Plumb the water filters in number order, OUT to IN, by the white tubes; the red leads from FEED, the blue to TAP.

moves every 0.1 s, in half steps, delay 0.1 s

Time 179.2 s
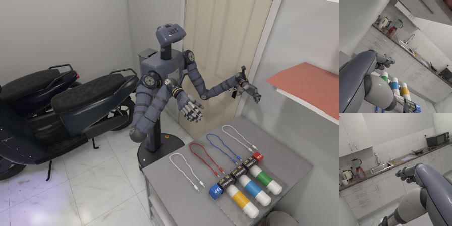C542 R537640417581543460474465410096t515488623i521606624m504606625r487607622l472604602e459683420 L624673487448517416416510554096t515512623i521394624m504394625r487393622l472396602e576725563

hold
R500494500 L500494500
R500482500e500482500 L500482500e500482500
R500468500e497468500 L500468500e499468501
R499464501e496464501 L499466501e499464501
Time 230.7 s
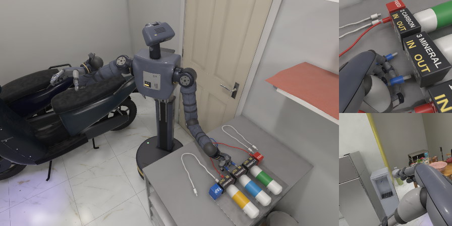C542 R365634460483543412406465501096t515488623i521606624m504606625r487607622l472604602e347677536 L588753408516592465420491440004t518466606i519441608m506455563r489457556l478458551e541730485

L506500492502498501500
L506500492
L505500491
L505500491
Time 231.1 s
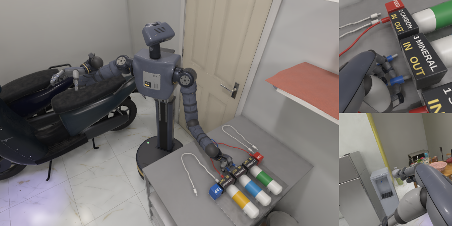C542 R365634460483543412406465501096t515488623i521606624m504606625r487607622l472604602e347677536 L589753407516593466422491438004t518466606i519441608m506455563r489457556l478458551e542729482

L505500494
hold
hold
Lt501496498i501506497
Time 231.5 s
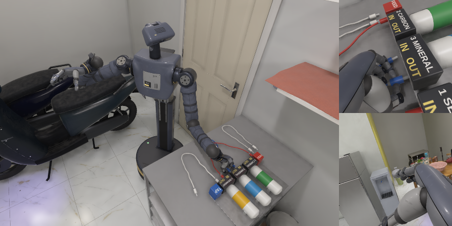C542 R365634461483543412406465501096t515488623i521606624m504606625r487607622l472604602e347677536 L590753405516593466422491438004t518466606i519441608m506455563r489457556l478458551e542729481

Lt501497499i501505498
L501500498500498500500t501494497i501507496m500501501r500500501l500500501
L502500494500492500500t502489495i502512493
L506500489500488500500t502482490i503517488
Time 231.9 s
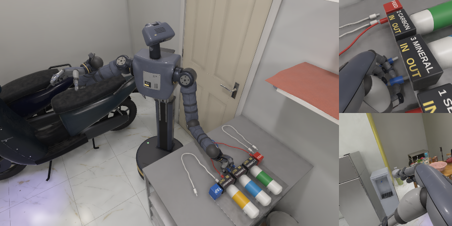C542 R365634461483543412406465501096t515488623i521606624m504606625r487607622l472604602e347677536 L590753405516593466423491437003t517466606i518442607m506455564r490458557l478458552e542728480

L509500489502488501500t503480488i504519486m500500499l501500500
L510500487502490501500t505478487i505521486r500499499l501500499
L508500486502490501500
L508498486500490500500i504520487
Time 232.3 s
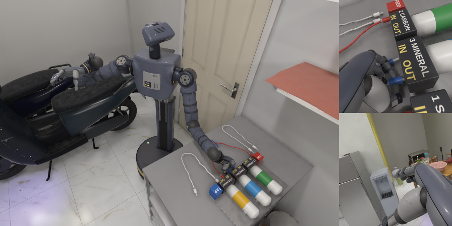C542 R364634461483543412406465501096t515488623i521606624m504606625r487607622l472604602e347677536 L591753404518593469428491431001t515465605i519443606m506455563r490457557l478458551e542727476

L511498486500492500500
L512500484500494500500
L513500483500494500500
L513500483
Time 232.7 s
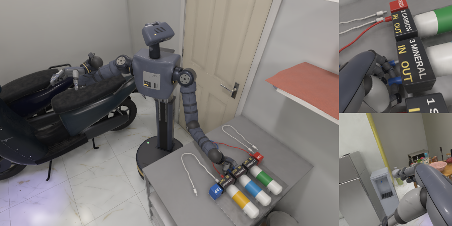C542 R364634461483543411406465501096t515488623i521606624m504606625r487607622l472604602e347677536 L592753402520593470432491427001t514465605i519442607m506455563r490457556l478458551e541725472

L511498489500506500500
L509498492498514499500t506479487
L506498495498516499500
L503498500498514499500
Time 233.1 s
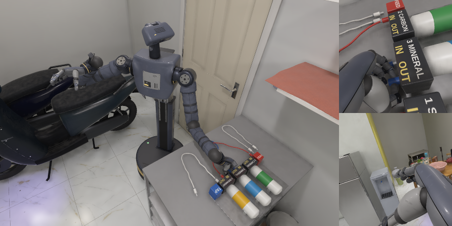C542 R364634461483543412406465501096t515488623i521606624m504606625r487607622l472604602e347677536 L592753402519593469428491431001t514465605i519442607m506455563r490457556l478458551e542726473

L500498503498510499500
L498498503500508500500
L496498505500506500500
L496498505
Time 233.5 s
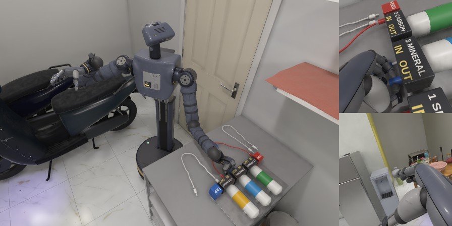C542 R365634460483544412406465501096t515488623i521606624m504606625r487607622l472604602e347677536 L592753403517593466423491436001t516465606i519442607m506455563r490457556l478458551e542728478

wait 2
L498500503t502486492i503513492
L498498503t500497499i500503499
L494482508t500501500i500499500
L489464517t500503500i500498500
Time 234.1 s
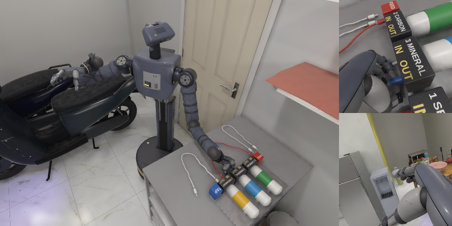C542 R365634460483544412406465501096t515488623i521606624m504606625r487607622l472604602e347677536 L591751403517593466423491437003t517466606i518441608m506455563r490457556l478458551e542728478

L489454524t500504500i500497499e481504505
L491456528500498500500t500505501i499495500m500501503r500501502l500501501e479504504
L500468530499490494500t500503500m500500506r500500504l500501503
L511482531499482489500t501501500m500501507r500501504l500501503
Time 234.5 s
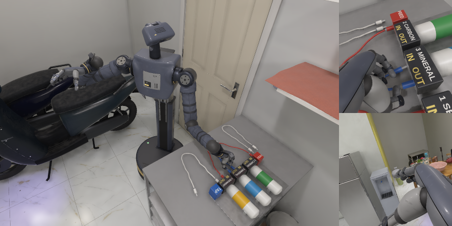C542 R364634461483543412406465501096t515488623i521606624m504606625r487607622l472604602e347677536 L590742409519592466425492435010t516471607i518437607m507456566r490458558l478459552e539729479

L522494537497476485500i500499500m500500506l501502505
L530504543496472482500t501500500i500499500m500500505r500503504l500500503
L530518546499472484500r500502504l500500503
L529530545500474490500r500501504l500500502
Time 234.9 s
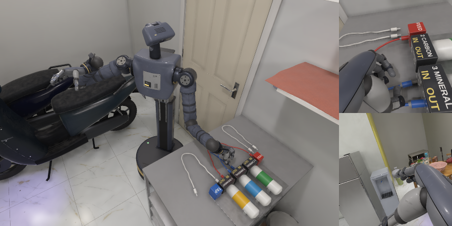C542 R365634460483543412406465501096t515488623i521606624m504606625r487607622l472604602e347677536 L596743418536588470438498422010t517471606i518435608m507456573r490460563l478460557e539730483

L525536537502478497500
L521534529503484502500r500500502l501500501
L512522517m500500501l501500501
hold
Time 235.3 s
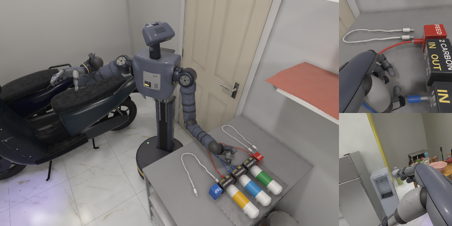C542 R365634460483543412406465501096t515488623i521606624m504606625r487607622l472604602e347677536 L600750424539589475447499415011t517471606i518435608m507456574r490460566l479460559e538731485

L500500500
hold
hold
hold
L500500497500508500500
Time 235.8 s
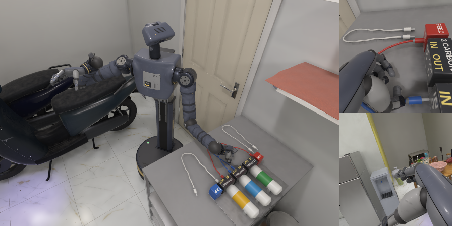C542 R365634460483543412406465501096t515488623i521606624m504606625r487607622l472604602e347677536 L600750424539589475447500415011t517471606i518435608m507456574r490460566l479460559e538731485

L499502492500514500500
L499504492502518501500e512504517
L499504492502520501500
L502502491500522500500
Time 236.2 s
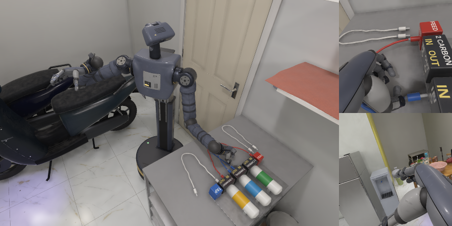C542 R365634460483543412406465501096t515488623i521606624m504606625r487607622l472604602e347677536 L600750423536589472439500421011t517471606i518435608m507456574r490460566l479460559e540732488

L500502490500520500500
L500502490502520501500
L500502490502520501500
L500502490500520500500
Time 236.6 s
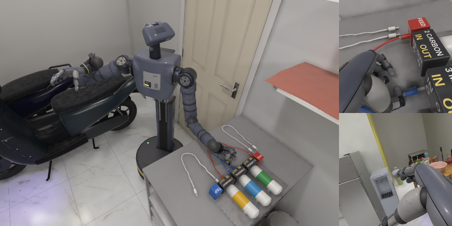C542 R365634460483543412406465501096t515488623i521606624m504606625r487607622l472604602e347677536 L600751420531589467427500431011t518471606i518435608m507456574r490460566l479460559e542732492

L500504490500520500500
L500502490500522500500
L500502490500522500500
L500502490502520501500
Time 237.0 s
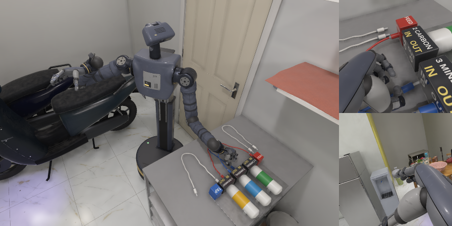C542 R365634460483543412406465501096t515488623i521606624m504606625r487607622l472604602e347677536 L600751418526589463418500443011t517471606i518435608m507456574r490460566l479460559e544732495

L502504491502520501500
L500504490500520500500e518500519
L499504492500520500500
L500504493500518500500
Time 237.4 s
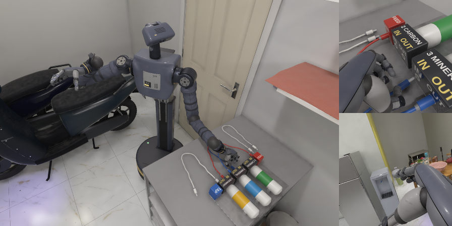C542 R365634460483543412406465501096t515488623i521606624m504606625r487607622l472604602e347677536 L599752416520590461411500454011t517471606i518435608m507456574r490460566l479460559e546732498

L502508491500516500500
L500520493
L502530494
L501530496
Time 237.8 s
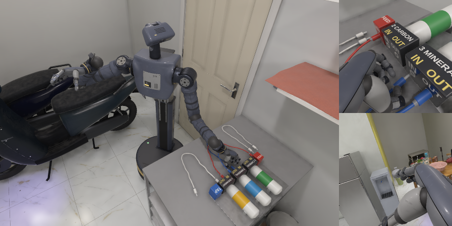C542 R365634460483543412406465501096t515488623i521606624m504606625r487607622l472604602e347677536 L599754414516590459407501464011t518471606i518435608m507456574r490460566l479460559e548732501

L501524498
L500512500
hold
hold
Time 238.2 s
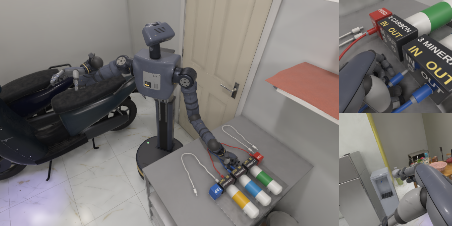C542 R365634460483543412406465501096t515488623i521606624m504606625r487607622l472604602e347677536 L600759413516590459407500464010t518471606i518435608m507456574r490460566l479460559e547733501

L500502500
hold
Lt499501501
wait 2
Lt499496500i500504500
Lt499495500i500505500
hold
Lt499499500
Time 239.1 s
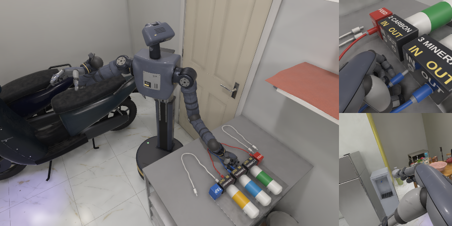C542 R364634460483543412406465501096t515488623i521606624m504606625r487607622l472604602e347677536 L599759413516590459407500464006t518468606i518438608m507456574r490460566l479460559e547733501

Lt500498498i501504498m500500499r500500499
Lt501493496i502509495m500500497r500500497l500500498
Lt501488494i502513493
L500496500t500492497i501508497m500500497r500500497l501500497
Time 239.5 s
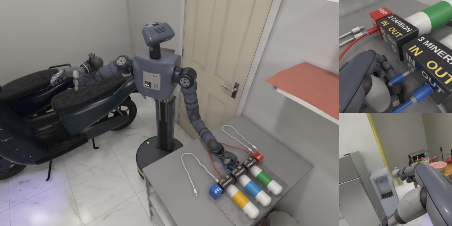C542 R365634460483543412406465501096t515488623i521606624m504606625r487607622l472604602e347677536 L600759414516590459407500464003t518466605i518441606m507456572r490460564l479460557e547733501

L500488500t500496499i501505499m500500497r500500497
L500480500t501496499m500500497l501499498
L499476502500502500500m500500497r500500497l500500498
L498474503m500500497l500500498
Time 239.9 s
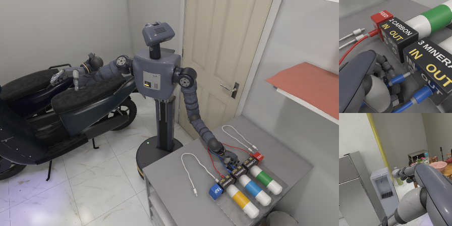C542 R365634460483543412406465501096t515488623i521606624m504606625r487607622l472604602e347677536 L599757414516590459407500464003t517466606i518441608m507456569r490460561l479460555e547733501

L498476503i501506497m500500497r500499497l500500498e508496499
L499484502
Lm500500497r500499498l500499498
hold
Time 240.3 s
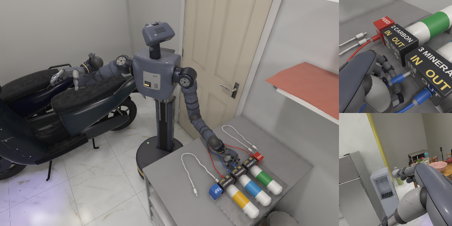C542 R365633460483543412406465501096t515488623i521606624m504606625r487607622l472604602e347677536 L599753414516590459406500465003t518466606i518441608m507456564r490459558l478459552e549732501

hold
Lm500499499r500499499l500499499
L499498502
L485486503497498500500i500505497e498502503
L465470509494494498500r499499499e507500510
L439462504493492500500t500497499i501505498e499502502
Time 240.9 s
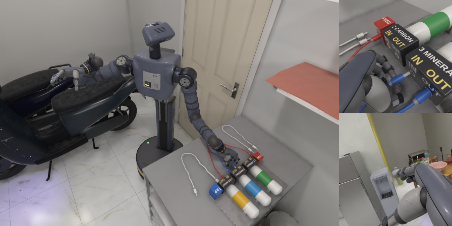C542 R365634460483543412407465501096t515488623i521606624m504606625r487607622l472604602e347677536 L598752414516590459406500465003t518466606i518441608m507455563r490458557l478458551e548732501

L422462490494492501500t500496499r500499499e475504483
L412474467498496503500t500495498i501505498e457504457
L412490447502498507500i501504498e454498439
L412502437504498508500t501497498i501503498e454492429
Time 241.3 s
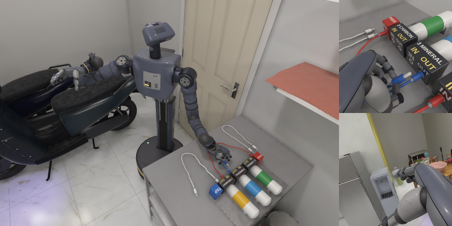C542 R365634461483543412406465501096t515488623i521606624m504606625r487607622l472604602e347677536 L580744411517588456408498460003t517466606i518441608m507455563r490457556l478458551e542733494

L413504433504498508500e451488429
L414504434505498509500r499500500e450484431
L418504436504500511500i500504498e450480434
L434512444502500507500e459482448
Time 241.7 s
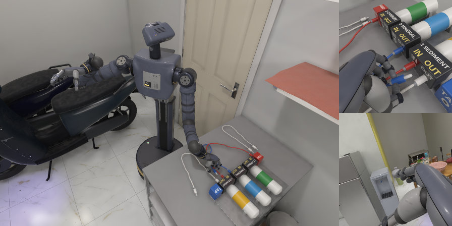C542 R365634460483543412406465501096t515488623i521606624m504606625r487607622l472604602e347677536 L564745398513590459409494459003t517466605i519441608m507455563r490457556l478458551e534730482

L455524453501500506500e471484462
L478532463e484488475
L494534472
L501524483
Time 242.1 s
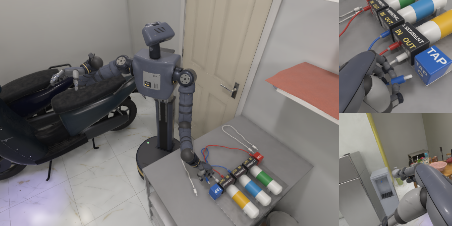C542 R365634460483543412406465501096t515488623i521606624m504606625r487607622l472604602e347677536 L553751387509591460410491458003t517466605i518441608m507455563r489458556l478458551e527727473

hold
hold
Lm500500501r500500501
Lt501496499i501505498
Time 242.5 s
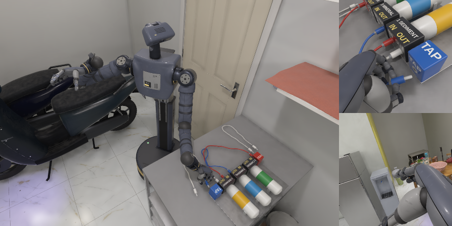C542 R365634460483543412406465501096t515488623i521606624m504606625r487607622l472604602e347677536 L553752386509591460410491458003t517466605i518441608m507455563r489458556l478458551e527726473

Lt501495498i501506497r500499500
Lm500500499
Lt502493496i501507496
L500500500503496500500t502494497i501506497
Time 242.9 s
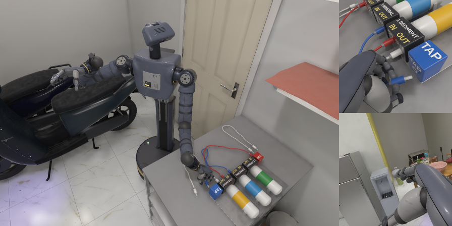C542 R365634460483543412406465501096t515488623i521606624m504606625r487607622l472604602e347677536 L553753386509591460410491458003t517466606i518441608m507455563r490457556l478458551e527726473

L500500500504490501500t502493497i501507497
L500500500505486504500t502492496i502508496
L498500499505486504500t501493497i501507496
L498498499505488504500i502508496
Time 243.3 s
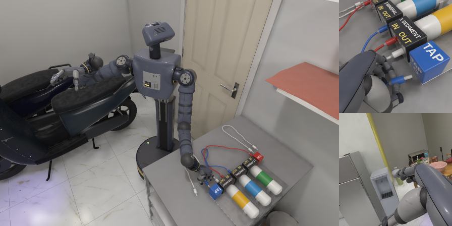C542 R365634460483543412406465501096t515488623i521606624m504606625r487607622l472604602e347677536 L553753386510592463413491452003t517466606i519441608m507455563r490457556l478458551e526725470

L500498500503488502500t501492496
L501498498504486501500t502492496
L501500498506486502500t502493496
L501498498505486504500t502492496
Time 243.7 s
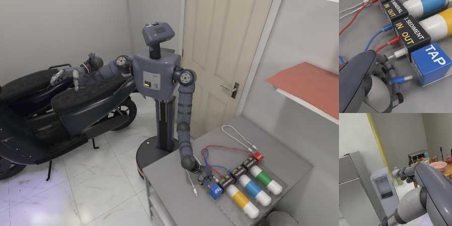C542 R365634461483543412406465501096t515488623i521606624m504606625r487607622l472604602e347677536 L553752386512594468419491443003t517466606i519441608m507455563r490457556l478458551e524722465

L500498500505488504500t502493497i500507496
L498498499505488504500t502492496i501508496
L500500500505488504500i501508496
L500500500503492502500
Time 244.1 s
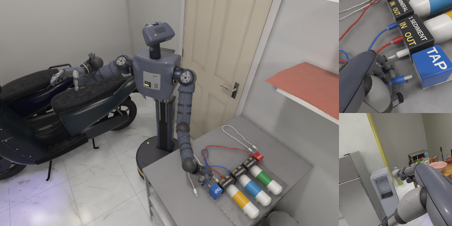C542 R365634460483543412406465501096t515488623i521606624m504606625r487607622l472604602e347677536 L553752386512595472424491435003t518466606i519441608m507455563r490457556l478458551e523719461

L500500500
L500498500500498500500
hold
hold
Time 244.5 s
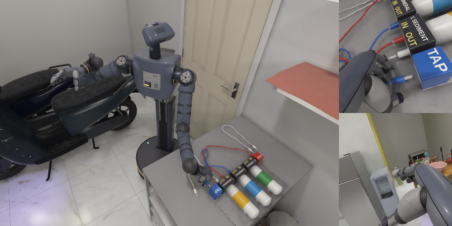C542 R365634460483543412406465501096t515488623i521606624m504606625r487607622l472604602e347677536 L553752386513596473426491434003t518466606i519441608m507455563r490457556l478458551e523719461

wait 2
L495500506
L489500514
L487500520
L487500520
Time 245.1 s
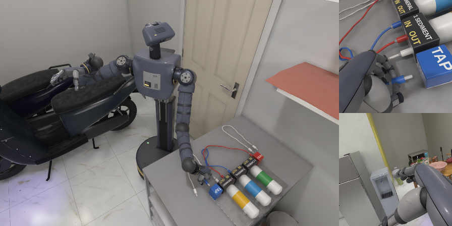C542 R365634460483543412406465501096t515488623i521606624m504606625r487607622l472604602e347677536 L552752388513596473426491434003t518466606i519441608m507455563r490457556l478458551e522720462

L488502516498500496500
L491502511496502495500
L495502506497502498500
hold
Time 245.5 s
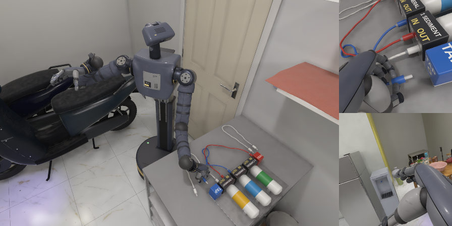C542 R365634460483543412406465501096t515488623i521606624m504606625r487607622l472604602e347677536 L550752391515595471425492435003t518466606i519441608m507455563r490457556l478458551e520723466

hold
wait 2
L512500484500502500500
L523500470
L524500468
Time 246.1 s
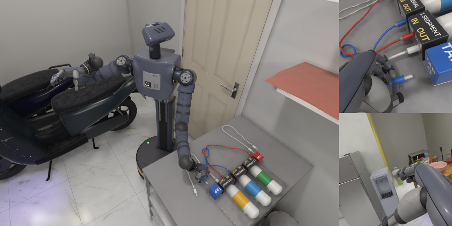C542 R364634461483543412406465501096t515488623i521606624m504606625r487607622l472604602e347677536 L551752389514595471424492436003t518466606i519441608m507455563r490457556l478458551e522721464

L517502478t502495497i500505497
L512500484500502500500t501497499i499503499
L509498489
L506498489
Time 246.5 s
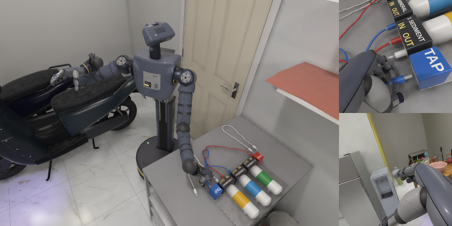C542 R365634460483543412406465501096t515488623i521606624m504606625r487607622l472604602e347677536 L555753384514595471423492436003t518466606i518441608m507455563r490457556l478458551e523719461

L505500491
hold
Lm500500501
Lt502496498i501505498
